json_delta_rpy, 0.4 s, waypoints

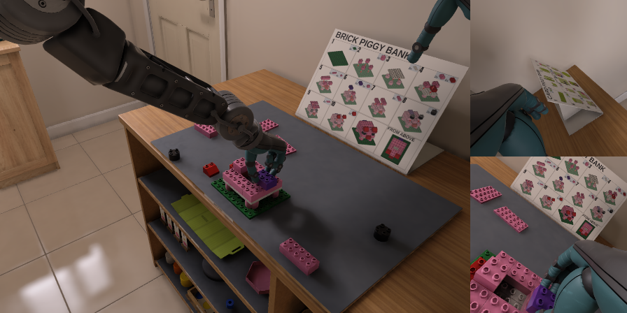R 183 -139 93, 1 0 -100, 0 100 0, 26, tips 15 25 124, 24 65 125, 6 65 125, -10 42 56. L 459 -29 407, 0 0 -100, -100 0 0, 96, tips 15 12 123, 21 -106 124, 4 -106 125, -13 -107 122. Base. Camera 680 -590 614, -66 49 -58, 60 80 -1

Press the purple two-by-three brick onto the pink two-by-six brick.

{"right": {"position": {"x": -0.5, "y": -0.2, "z": -1.7}, "rotation": {"roll": 0.0, "pitch": 0.0, "yaw": -0.5}, "grip": 0.11, "thumb": {"thumb_x": 2.2, "thumb_y": 28.6, "thumb_z": -9.9}, "index": {"index_x": -2.1, "index_y": -13.5, "index_z": -4.1}, "middle": {"middle_x": -0.7, "middle_y": -14.5, "middle_z": -5.9}, "ring": {"ring_x": 0.1, "ring_y": -0.8, "ring_z": 0.5}}, "left": {"position": {"x": -0.1, "y": 0.1, "z": -0.2}}, "base": {"forward": -0.1, "left": 0.0, "turn_left": 0.0}}
